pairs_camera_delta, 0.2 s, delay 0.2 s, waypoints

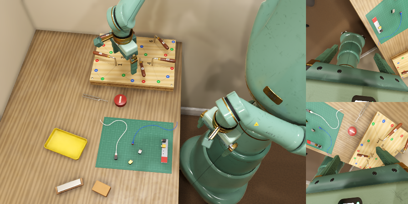R -106 -156 986, -5 48 87, -59 -72 37, 110. L 195 119 858, -5 48 87, -59 -72 37, 110. Camera 1034, 5 -48 -87

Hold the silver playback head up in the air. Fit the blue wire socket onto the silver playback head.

L: position x=-4 y=-3 z=+1 rotation rx=+1.8 ry=+1.5 rz=+8.9 grip=-18
